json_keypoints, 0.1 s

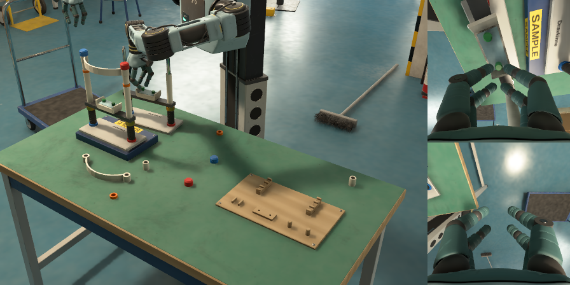R 429 -500 1050, 0 0 -100, 29 -96 0, 29, tips 18 -23 131, 19 23 131, -19 23 131, -19 -22 131. L 309 -95 900, 0 -1 -100, 97 24 0, 15, tips 19 15 130, 19 -16 131, -19 -11 129, -19 11 129. Base. Camera 944 1699 1787, -40 -75 -52, -88 47 0
{"right": {"points": [429.2, -500.0, 1170.2, 422.0, -476.2, 1050.2, 436.2, -523.6, 1050.2], "thumb": [18.3, -23.1, 131.3], "index": [18.6, 22.5, 130.8], "middle": [-18.6, 22.7, 131.0], "ring": [-18.6, -22.4, 130.7]}, "left": {"points": [309.3, -94.3, 1020.5, 326.0, -91.0, 900.4, 291.8, -99.4, 900.5], "thumb": [18.8, 15.2, 130.2], "index": [18.6, -16.2, 130.8], "middle": [-18.6, -10.9, 129.1], "ring": [-18.6, 10.9, 129.1]}, "base": [0.0, 0.0, 0.000]}

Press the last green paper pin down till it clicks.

{"right": {"points": [429.1, -499.7, 1170.3, 422.0, -476.0, 1050.3, 436.3, -523.5, 1050.3], "index": [18.6, 22.6, 130.8], "middle": [-18.6, 23.0, 131.0], "ring": [-18.6, -22.7, 130.8]}, "left": {"points": [309.0, -95.9, 1027.6, 326.6, -91.3, 907.6, 291.4, -99.8, 907.6], "thumb": [18.8, 16.0, 130.7], "middle": [-18.6, -15.5, 130.3], "ring": [-18.6, 15.3, 130.3]}, "base": [-0.3, 0.1, 0.000]}
